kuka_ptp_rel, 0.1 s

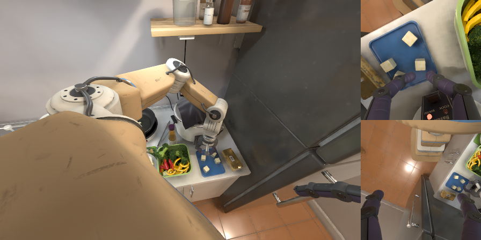R joints 156 7 -113 114 -46 54 116, 260 -84 473, 0 0 -100, 0 100 0, 126, tips 0 -74 146, 0 74 147. L joints 80 31 -115 93 -60 -10 103, 362 258 85, 0 -1 -100, -68 74 0, 16, tips 0 16 146, 0 -17 146. Torso joints 695. Base. Head 54 47. Camera 62 66 704, 39 55 -73, 81 -58 0

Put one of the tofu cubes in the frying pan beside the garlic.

L: PTP_REL {A1 -1.26, A2 -0.51, A3 -0.23, A4 -1.62, A5 1.03, A6 -0.31, A7 -1.01}
L: GRIP(33.0)
